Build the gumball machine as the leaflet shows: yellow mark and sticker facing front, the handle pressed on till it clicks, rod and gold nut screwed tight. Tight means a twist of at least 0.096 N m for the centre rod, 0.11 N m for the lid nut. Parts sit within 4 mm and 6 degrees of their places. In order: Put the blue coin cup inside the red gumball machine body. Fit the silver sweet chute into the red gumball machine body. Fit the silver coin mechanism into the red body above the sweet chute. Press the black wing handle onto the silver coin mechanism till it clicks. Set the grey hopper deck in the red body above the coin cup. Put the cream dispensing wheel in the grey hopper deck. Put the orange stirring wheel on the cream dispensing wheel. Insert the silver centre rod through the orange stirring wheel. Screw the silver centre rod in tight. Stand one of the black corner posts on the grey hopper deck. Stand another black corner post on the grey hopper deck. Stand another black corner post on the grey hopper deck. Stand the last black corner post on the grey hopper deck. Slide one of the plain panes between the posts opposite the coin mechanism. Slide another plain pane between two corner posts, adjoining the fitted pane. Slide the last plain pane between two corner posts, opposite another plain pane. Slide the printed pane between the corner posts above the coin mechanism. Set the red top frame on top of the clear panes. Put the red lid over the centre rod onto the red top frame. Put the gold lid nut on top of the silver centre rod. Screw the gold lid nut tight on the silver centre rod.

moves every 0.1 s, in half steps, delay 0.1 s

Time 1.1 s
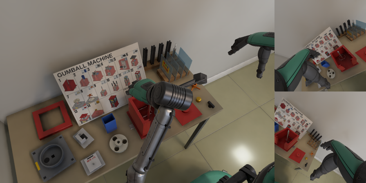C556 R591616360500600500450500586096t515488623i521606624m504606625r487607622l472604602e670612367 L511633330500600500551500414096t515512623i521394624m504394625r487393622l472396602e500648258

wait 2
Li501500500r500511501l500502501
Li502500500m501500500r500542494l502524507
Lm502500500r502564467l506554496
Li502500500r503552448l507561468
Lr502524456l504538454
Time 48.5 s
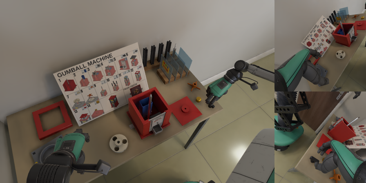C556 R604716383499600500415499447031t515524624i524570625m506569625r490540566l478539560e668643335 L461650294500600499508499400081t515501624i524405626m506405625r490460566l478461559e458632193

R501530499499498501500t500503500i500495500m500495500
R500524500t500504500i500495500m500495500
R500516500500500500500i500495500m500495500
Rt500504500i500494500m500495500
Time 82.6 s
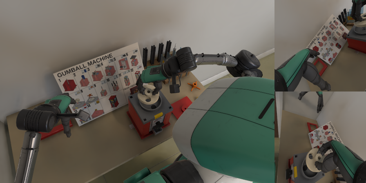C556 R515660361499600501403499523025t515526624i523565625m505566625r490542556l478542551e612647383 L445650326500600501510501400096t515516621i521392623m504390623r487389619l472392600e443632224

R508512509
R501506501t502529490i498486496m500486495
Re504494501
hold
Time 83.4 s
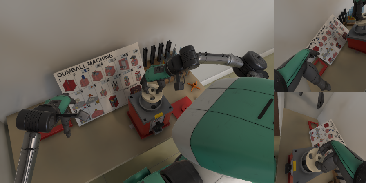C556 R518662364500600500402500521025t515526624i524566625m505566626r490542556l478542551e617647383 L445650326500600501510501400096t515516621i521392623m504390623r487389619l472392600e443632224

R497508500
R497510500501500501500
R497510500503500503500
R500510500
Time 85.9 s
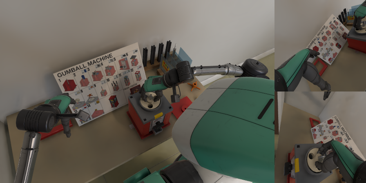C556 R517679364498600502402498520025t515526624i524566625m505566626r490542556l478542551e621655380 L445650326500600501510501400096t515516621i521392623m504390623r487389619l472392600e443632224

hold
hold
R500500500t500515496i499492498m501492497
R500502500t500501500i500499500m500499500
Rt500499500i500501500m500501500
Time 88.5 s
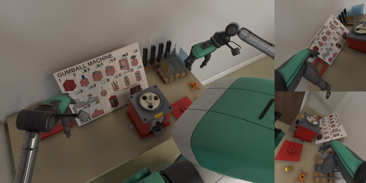C556 R575677407499600500401499485045t515517624i524577626m506577625r490540566l479540560e660639359 L445650326500600501510501400096t515516621i521392623m504390623r487389619l472392600e443632223

R539618529500494500500
R537614526500494500500
R531598523501494499500
R524578516e489518511
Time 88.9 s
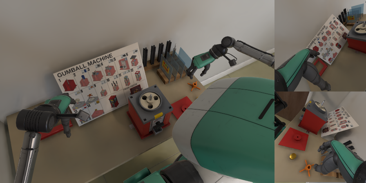C556 R583701413499600500402499480045t515517624i524577626m506577625r490540566l479540560e660643359 L445650326500600501510501400096t515516621i521392623m504390623r487389619l472392600e443632224

R513550510501498499500
R507528504
R501512501
hold
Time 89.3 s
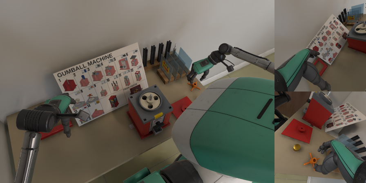C556 R586713416499600500403499477045t515517624i524577626m506577625r490540566l479540560e658646360 L445650326500600501510501400096t515516621i521392623m504390623r487389619l472392600e443632224

R500500500
hold
Rt500503500i500496500m500498500
R501504499t501503500i500497500m500499500
R501512499501500501500t501513498i499493499m500494499r500500498l500500498
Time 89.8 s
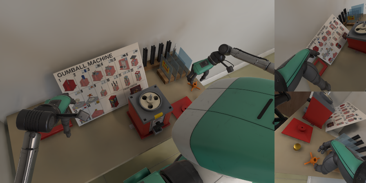C556 R587714416499600500403500478043t515518624i524575626m506576625r490540566l479540560e658646360 L445650326500600501510501400096t515516621i521392623m504390623r487389619l472392600e443632224

R500522500t500503500i500498500m500496500r500500499l500499500
R501530501t500508499i499494499m500495499r500500499l500500499
R500532500t500496501i500501500m500500501r500500501l500500501
R500530500
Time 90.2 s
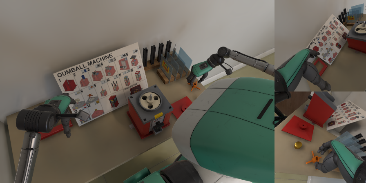C556 R587719416499600501403499478030t515525624i523569625m506571624r490540565l479539559e657647360 L445650326500600501510501400096t515516621i521392623m504390623r487389619l472392600e443632224

R500522500501500501500
R500514500
hold
hold
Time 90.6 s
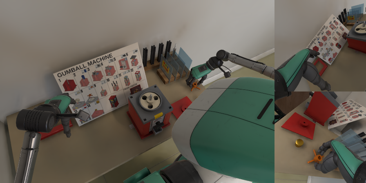C556 R587724416498600501403498477036t515521624i523572625m506572626r490540566l479539560e657649361 L445650326500600501510501400096t515516621i521392623m504390623r487389619l472392600e443632224

hold
R501500499t500506500i500495500m500494500
Rt500512500i500489500m500488500
R500500500t500512500i500488500m500487500
Rt500504499i500498500m500498499
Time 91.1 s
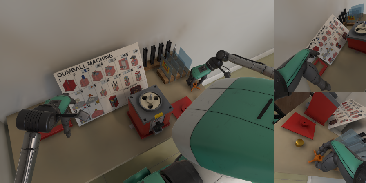C556 R587724416498600501403499477021t515529625i524565625m506565626r490540566l479539560e657649361 L445650326500600501510501400096t515516621i521392623m504390623r487389619l472392600e443632224

Rt501512496i499497498m500495497r500500498l500500498
Rt502523491i499492496m499490494r500500497
Rt502527489i498487495m499486494l501500497
Rt501518494i499491498m500489496r500500497
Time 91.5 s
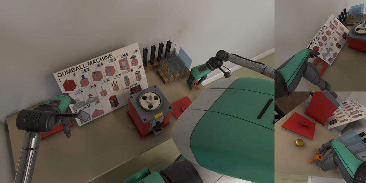C556 R587724416498600501403499477015t516533623i524562625m506564625r490540564l479539558e657649361 L445650326500600501510501400096t515516621i521392623m504390623r487389619l472392600e443632224

R500496500t501516495m500490496r500500497l501501498
R500490500r500500497l500500498
R499474499r500500497l500500498
R494456494
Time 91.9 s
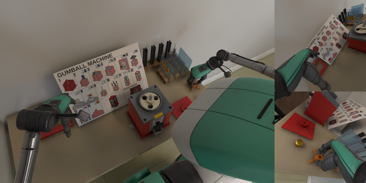C556 R587722416498600501403499477015t515532624i524562625m506563625r490540561l479540555e657649361 L445650326500600501510501400096t515516621i521392623m504390623r487389619l472392600e443632224

R489434489500502500500t501517494i498493497r500501497l500501498
R482412484499504501500
R476394479499506501500
R469384474499508499500r499501498l500501498
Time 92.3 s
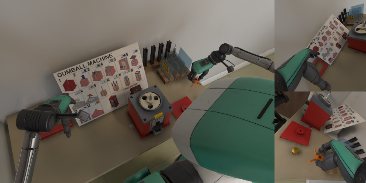C556 R584707413498600501402498479016t515532624i523562625m506563625r491541558l479541553e659644359 L445650326500600501510501400096t515516621i521392623m504390623r487389619l472392600e443632224

R465378473499508499500
R463376474499508499500t501520493i499491497m500489496
R462378473500508500500t502522492i499489497m500488495r500502499
R459382473500508500500t502525490i499488496m500487494
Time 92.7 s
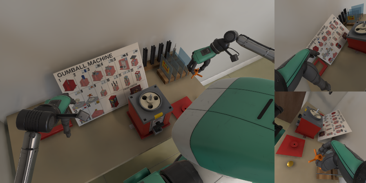C556 R577682408499600501401499485015t515532624i523562625m506563625r490541556l478542551e661638357 L445650326500600501510501400096t515516621i521392623m504390623r487389619l472392600e443632224

R452396466500510500500
R441418457500512500500e477504525
R425446444500516500500
R411470433499520501500
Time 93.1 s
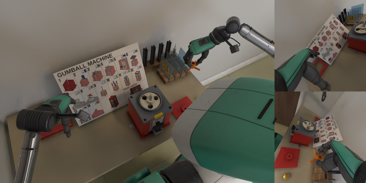C556 R565662400499600502400499493015t515533624i524561625m506563625r490543556l478542551e658639361 L445650326500600501510501400096t515516621i521392623m504390623r487389619l472392600e443632224

R403488424499522501500
R397496421499522501500
R395498419499522501500
R395500419499524501500
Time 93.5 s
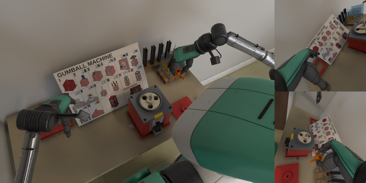C556 R545659384499600501400499509015t515533624i524561625m506563625r490543556l478542551e648643370 L445650326500600501510501400096t515516621i521392623m504390623r487389619l472392600e443632224

R399500423500522503500e399512549
R407504429501520501500
R424508440501518501500
R445512456501514501500
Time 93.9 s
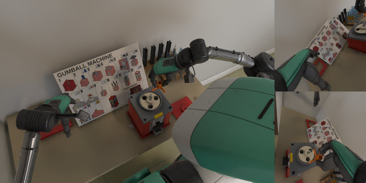C556 R524660369499600501403498524015t515533624i524561625m506563625r490543556l478542551e627646380 L445650326500600501510501400096t515516621i521392623m504390623r487389619l472392600e443632224

R466514474499508501500t504524490m499486494
R485514487499504501500
R496510496
hold
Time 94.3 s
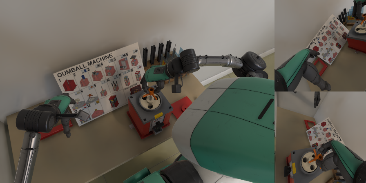C556 R518663364498600501404498530014t515533623i524562625m505563625r490543556l478542551e616648382 L445650326500600501510501400096t515516621i521392623m504390623r487389619l472392600e443632224

Rt503521492i497490496m500488495
R501500501t502516494i498492497m500491496
hold
R500502500
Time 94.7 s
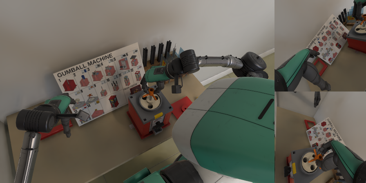C556 R518663364498600501404498529015t516533623i524562625m505563625r490543556l478542551e617648382 L445650326500600501510501400096t515516621i521392623m504390623r487389619l472392600e443632224

R501504499501502501500
R501506499500502503500
R503510500500502503500
R503512500500504503500
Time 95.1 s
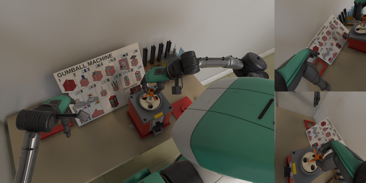C556 R518664364496600501405496530015t516532623i524562625m505563625r490543556l478542551e617649382 L445650326500600501510501400096t515516621i521392623m504390623r487389619l472392600e443632224

R500512500
R500510500
R500510500
R500512500
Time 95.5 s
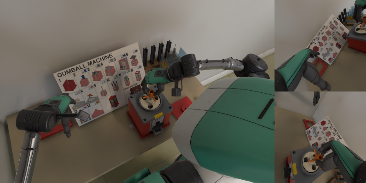C556 R518667364496600502405495532015t516532623i524562625m505563625r490543556l478542551e619650382 L445650326500600501510501400096t515516621i521392623m504390623r487389619l472392600e443632224

R500512500
R500510500
R501510501
R500510500
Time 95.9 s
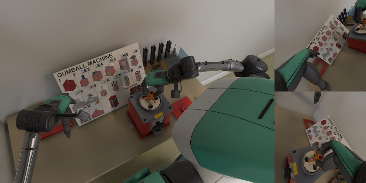C556 R518669364496600501405495532015t516532623i524562625m505563625r490543556l478542551e619651381 L445650326500600501510501400096t515516621i521392623m504390623r487389619l472392600e443632224

R500508500
hold
hold
Rt501516494
